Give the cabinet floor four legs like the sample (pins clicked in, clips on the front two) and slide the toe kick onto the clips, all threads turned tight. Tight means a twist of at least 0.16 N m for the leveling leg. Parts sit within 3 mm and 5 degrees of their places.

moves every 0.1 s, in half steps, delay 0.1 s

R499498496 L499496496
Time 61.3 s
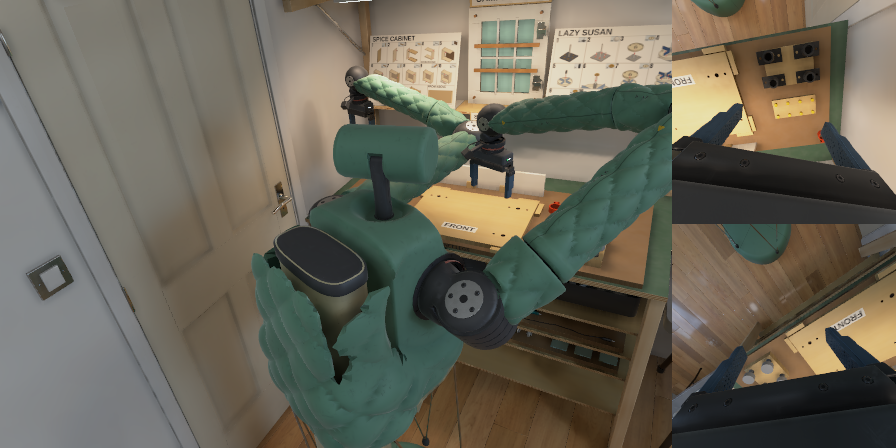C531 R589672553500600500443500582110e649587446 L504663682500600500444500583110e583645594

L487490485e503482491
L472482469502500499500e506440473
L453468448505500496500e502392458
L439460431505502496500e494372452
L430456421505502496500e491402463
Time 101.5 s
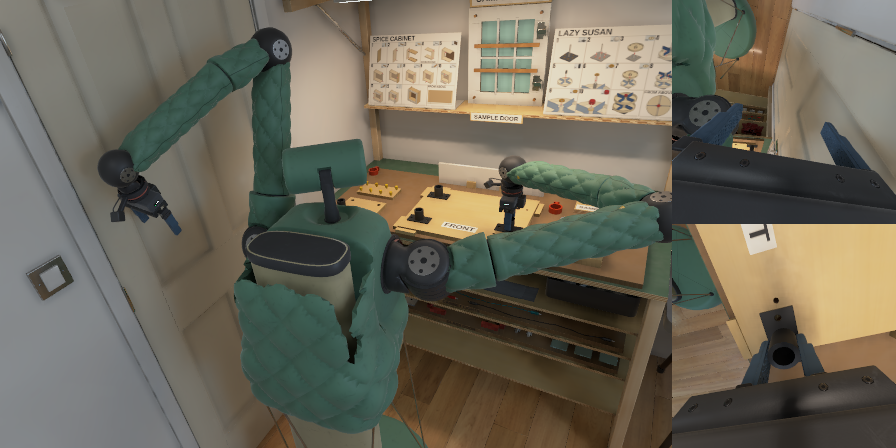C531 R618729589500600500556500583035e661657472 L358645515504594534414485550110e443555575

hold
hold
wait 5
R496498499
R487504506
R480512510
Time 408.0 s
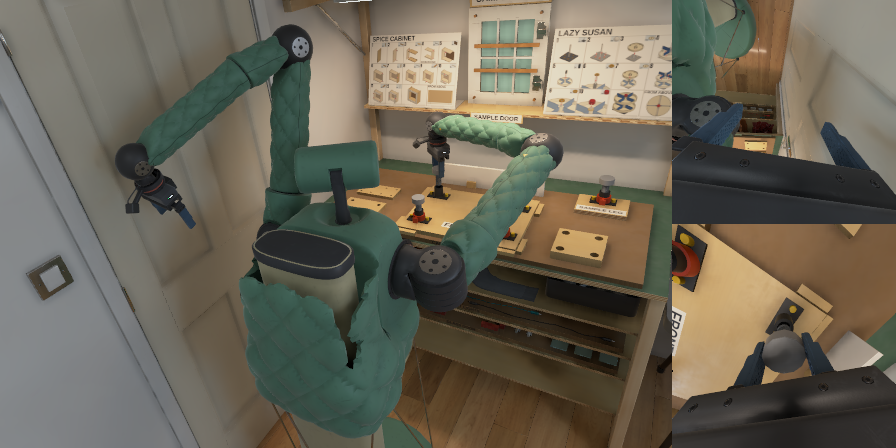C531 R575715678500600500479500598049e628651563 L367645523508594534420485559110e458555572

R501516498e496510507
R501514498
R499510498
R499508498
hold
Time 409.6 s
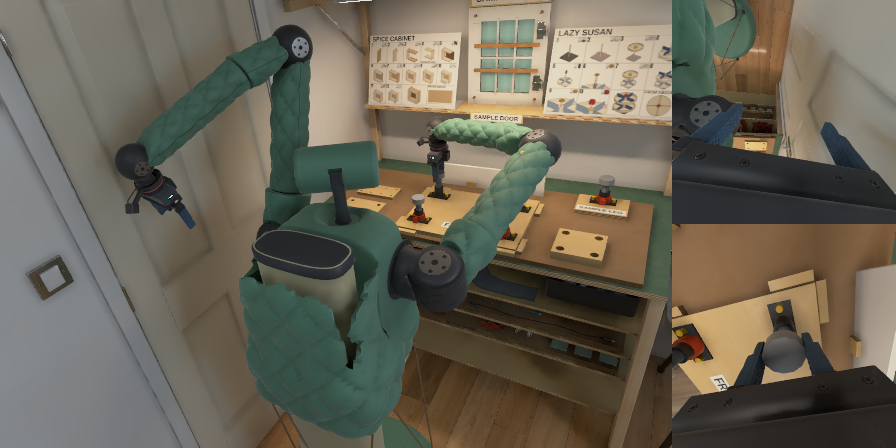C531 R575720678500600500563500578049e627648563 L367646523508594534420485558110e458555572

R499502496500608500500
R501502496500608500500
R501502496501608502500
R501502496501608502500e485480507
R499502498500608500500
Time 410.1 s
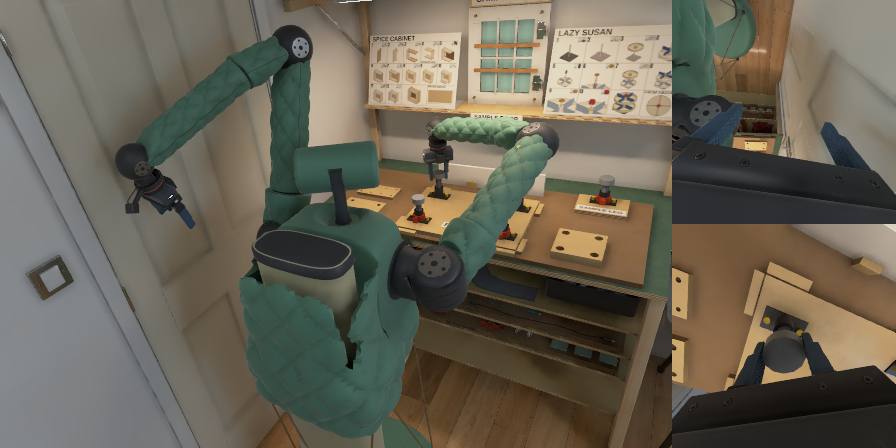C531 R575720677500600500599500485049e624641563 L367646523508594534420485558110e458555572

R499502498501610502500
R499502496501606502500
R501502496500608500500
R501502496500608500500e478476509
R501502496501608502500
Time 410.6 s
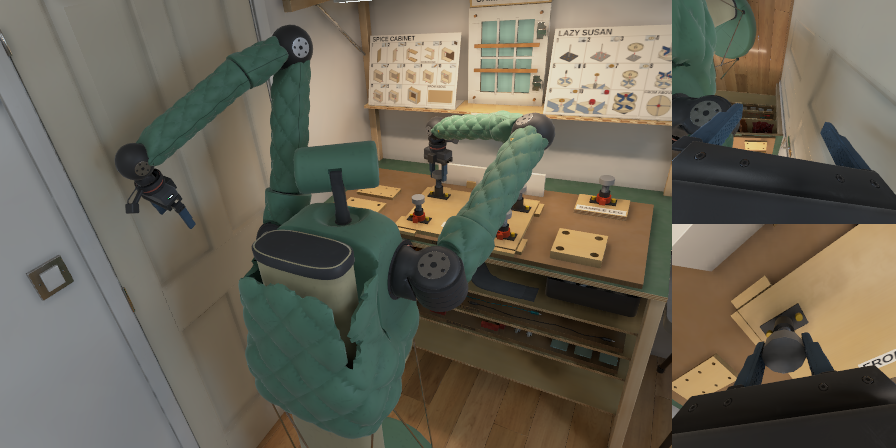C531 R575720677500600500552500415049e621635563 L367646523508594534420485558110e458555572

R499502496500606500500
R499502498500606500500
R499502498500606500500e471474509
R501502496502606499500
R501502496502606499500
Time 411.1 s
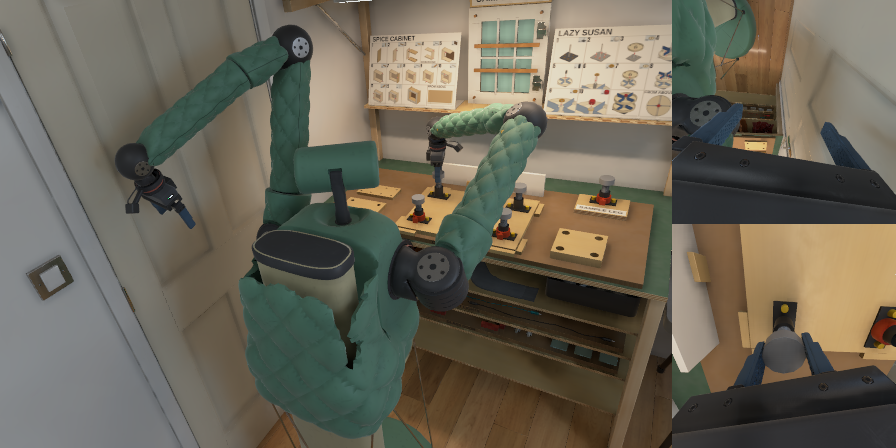C531 R575720678500600500461500408049e615626563 L367645523508594534420485559110e458555572

R501502498500600500500
R501502498500564500500
hold
R501502496502506499500
hold
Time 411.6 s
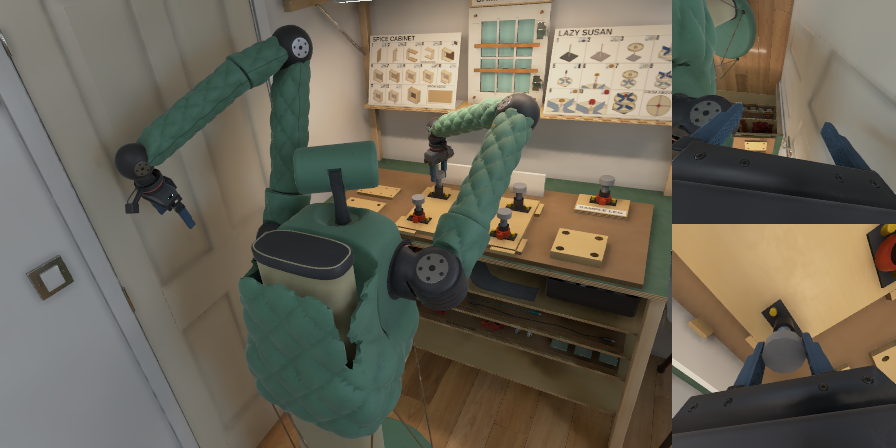C531 R575720677500600500417500444049e609620564 L367646523508594534420485559110e459555572

hold
R501496498
hold
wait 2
R499496496500500500511
hold
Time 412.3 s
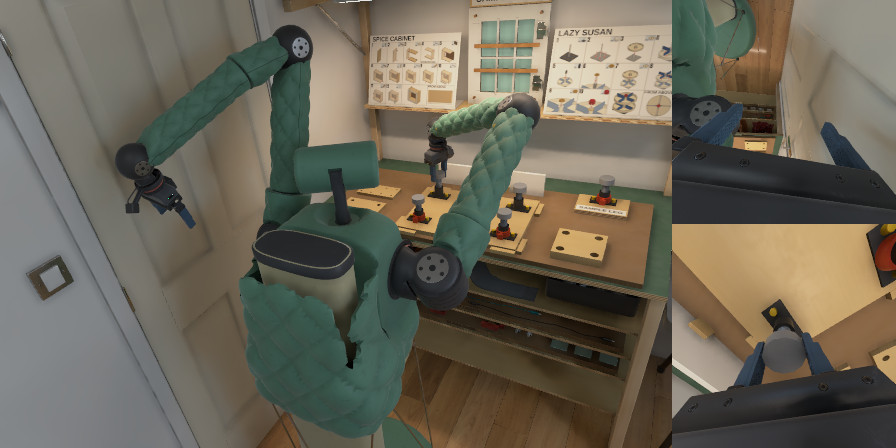C531 R575720677500600500417500444049e609619563 L367645523508594534420485559110e458555572

hold
hold
R501498498502498499500
R501500498502462499500
R501502498500418500500
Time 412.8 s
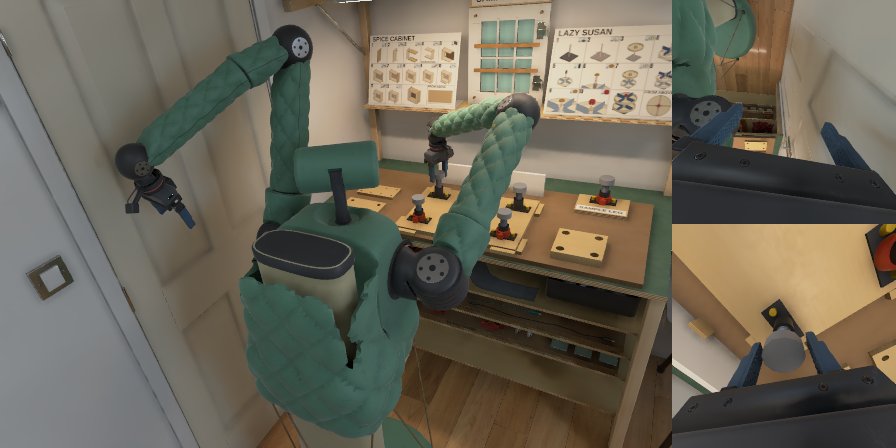C531 R575720677500600500417500444060e609619563 L367645523508594534420485559110e458555572

R501502498499392498500
R502498499500386500500
R499498498500384500500
R501498496500384500500
R499496496502384499500e520540504
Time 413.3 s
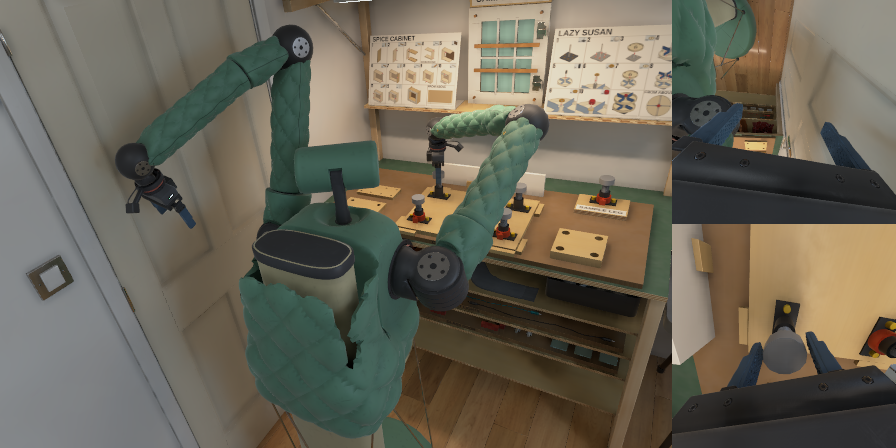C531 R576721678500600500490500401060e617629563 L367645523508594534420485559110e458555572

R499496496502386499500
R501494498500386500500
R501498498500386500500
R501498498500386500500
R499498496502384499500e511536507
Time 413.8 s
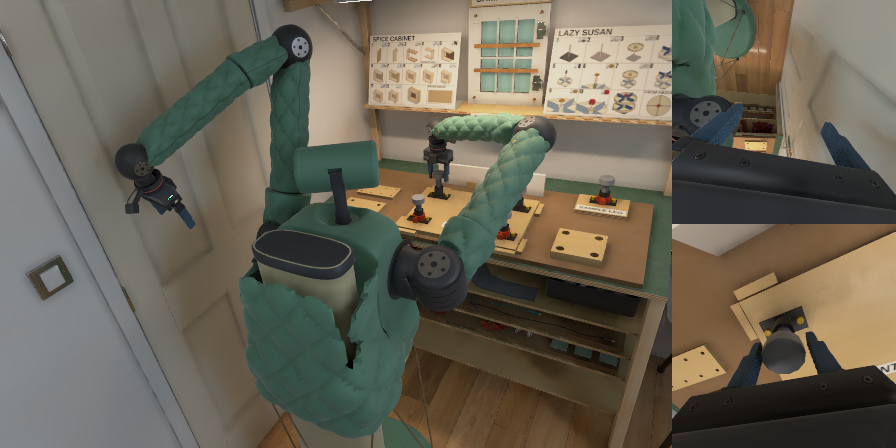C531 R575720678500600500580500440060e623638563 L367646523508594534420485559110e458555572

R501496498502386499500
R499496496500384500500
R501496498499384498500
R499496498500384500500e504530507
R499498498500384500500
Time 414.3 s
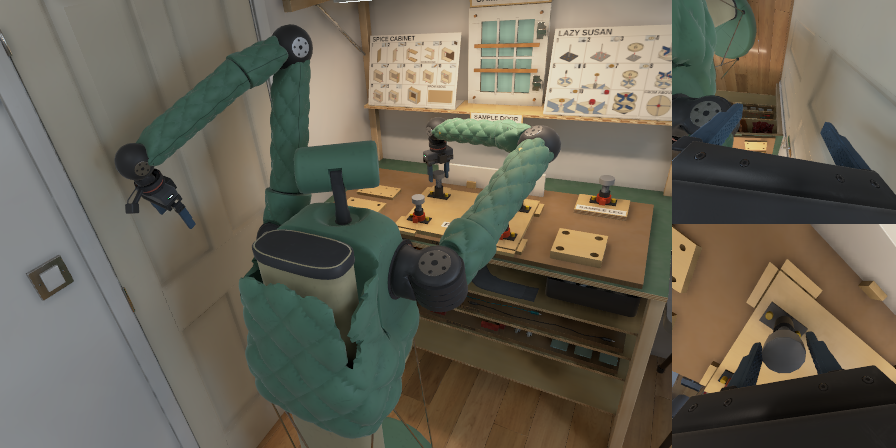C531 R575720677500600500593500538060e626646563 L367645523508594534420485559110e458555572

R499496498500386500500
R499498496500384500500
R499498498500384500500e502530508
R501496498502386499500
R501496498502386499500
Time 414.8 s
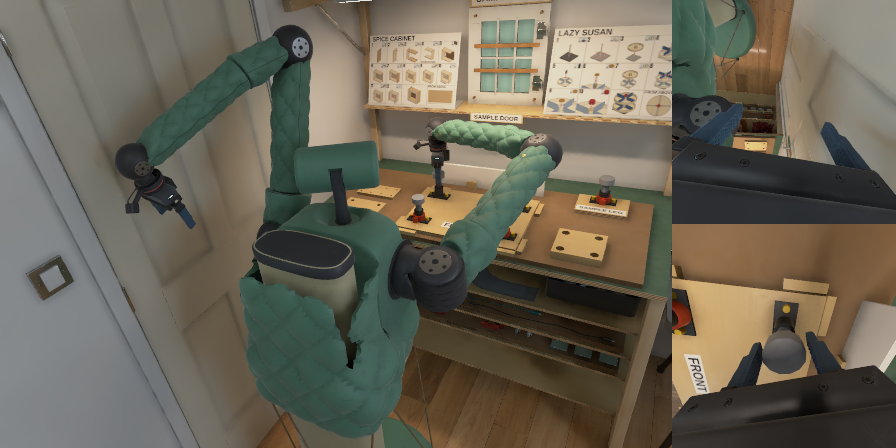C531 R575720677500600500514500599060e628652563 L367645523508594534420485559110e458555572

R501498496500384500500
R499496498499384498500e499524509
R499496498499386498500
R499496498500386500500
R501498496500384500500e500522506
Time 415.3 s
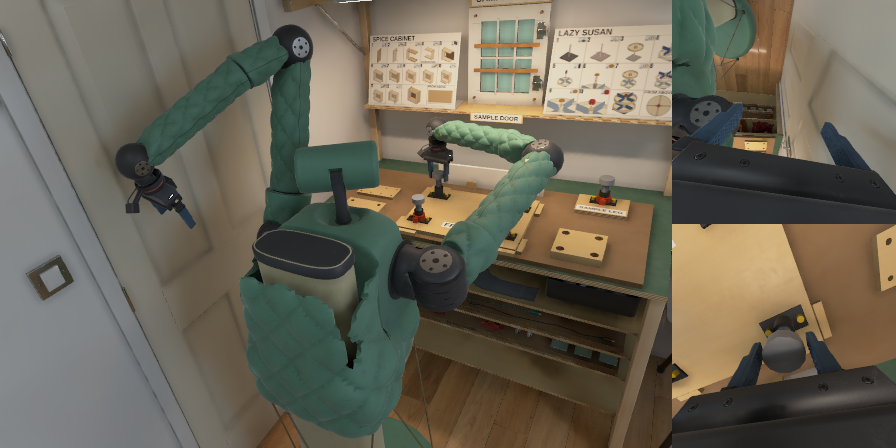C531 R575720678500600501423500564060e629657563 L367645523508594534420485559110e458555572

R501496498500388500500
R499496498500422500500
R499498498500464500500
hold
hold
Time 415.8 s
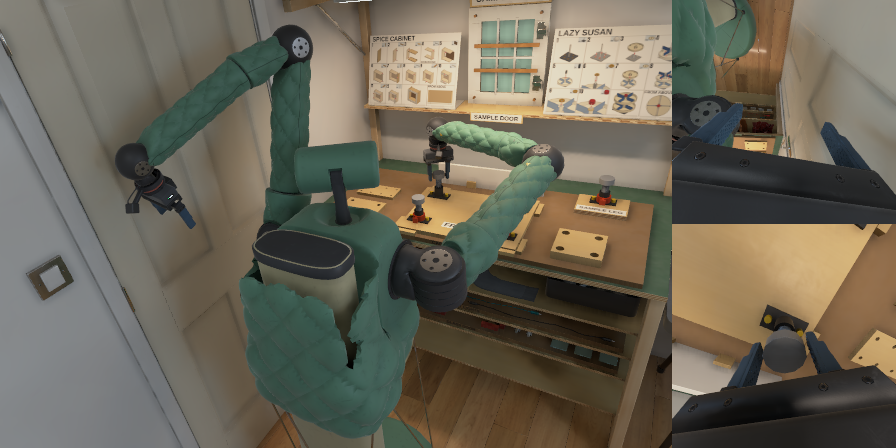C531 R576720677500600500400500492060e630660563 L367645523508594534420485559110e458555572

R499496496500502500460
R499496496500502500460
R501496498500500500460
R501496498500500500460
R501498498500502500490
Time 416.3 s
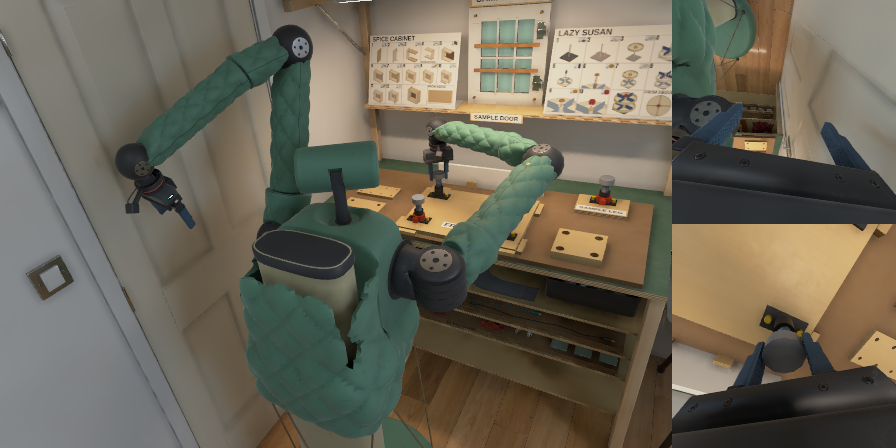C531 R575720677500600500400500493049e630660563 L367645523508594534420485558110e458555572

R499500498500512500490
R499502498500528500490
R499502498500560500500
R499502498500590500500e493492504
R501504498500610500500
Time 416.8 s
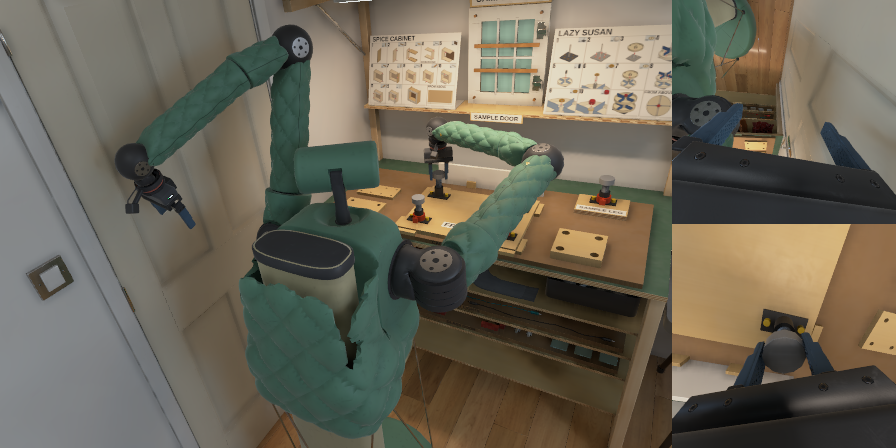C531 R575720677500600500403500522049e630660563 L367645523508594534420485558110e458555572

R501504496500614500500
R501504496500614500500
R501504498500612500500e493490504
R501504498500614500500
R501504496500614500500
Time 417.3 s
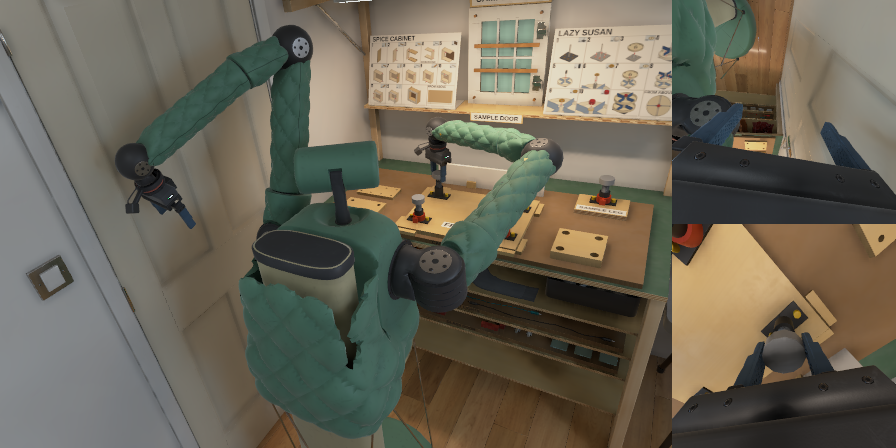C531 R575720678500600500466500594049e629655563 L367645523508594534420485558110e458555572

R501504496500612500500e491486505
R501504496500614500500
R501504496500612500500
R501504496500614500500
R501504496501614502500e489484505
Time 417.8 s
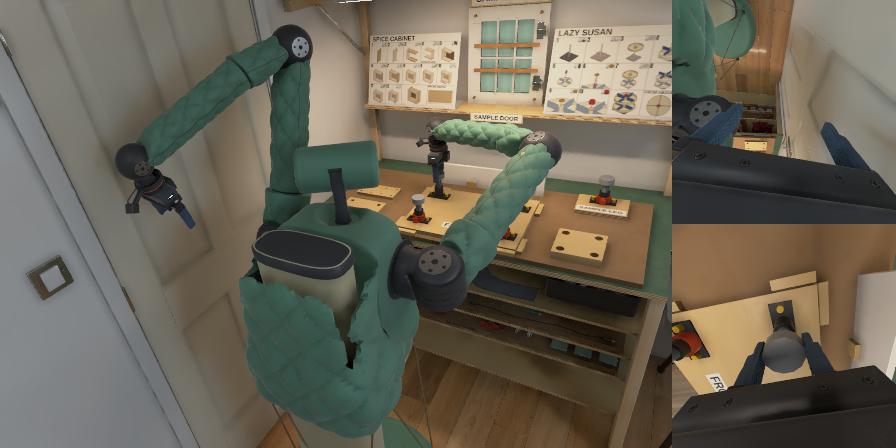C531 R575720678500600500561500579049e627650563 L367646523508594534420485559110e458555572

R501504496501612502500
R501504496500612500500
R499504496500614500500
R501504496500614500500e483480507
R501502496501614502500
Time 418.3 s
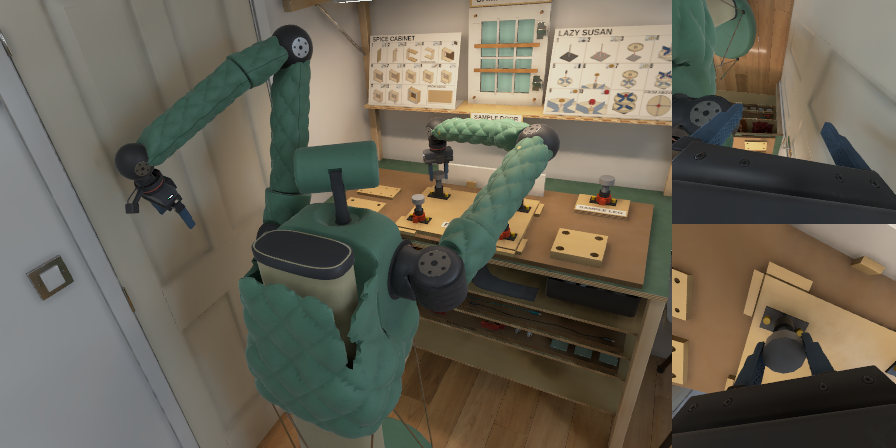C531 R575720678500600500598500481049e624642563 L367646523508594534420485559110e458555572

R501504496501612502500
R499504496500612500500
R499504496500612500500e480476508
R499504498501612502500
R499504498501610502500
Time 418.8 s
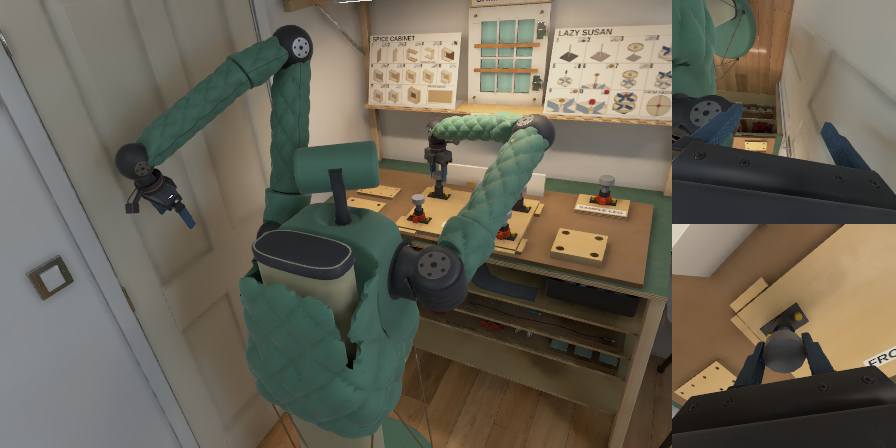C531 R576720677500600500538500407049e620634563 L367645523508594534420485559110e458555572

R501504498500612500500e475474508
R499504496500616500500
R499504496502614499500
R499502496502612499500
R501504498500608500500
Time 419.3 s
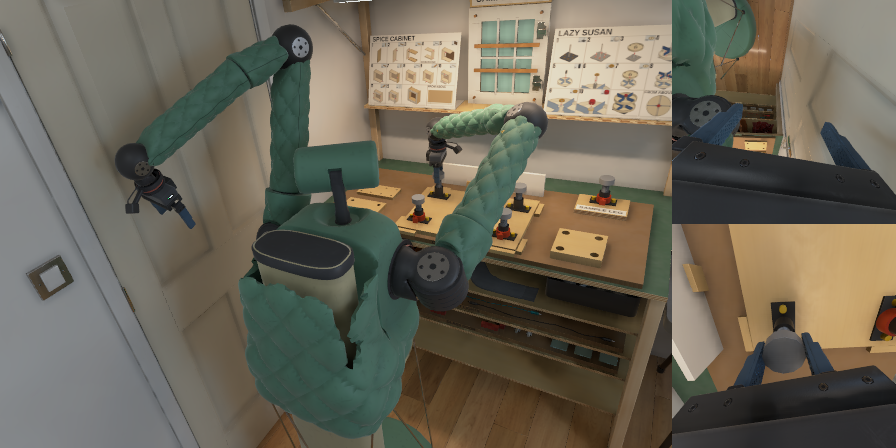C531 R575721677500600501442500418049e614625563 L367646523508594534420485559110e458555572

R501502498500576500500
R501502498502536499500
hold
hold
R501498498500500500500
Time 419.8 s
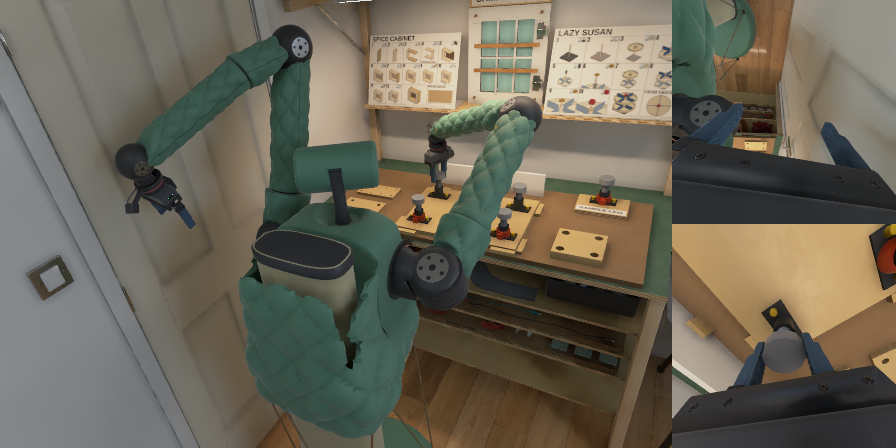C531 R575721677500600500418500442049e611622564 L367645523508594534420485558110e458555572

hold
hold
hold
R501496496
hold
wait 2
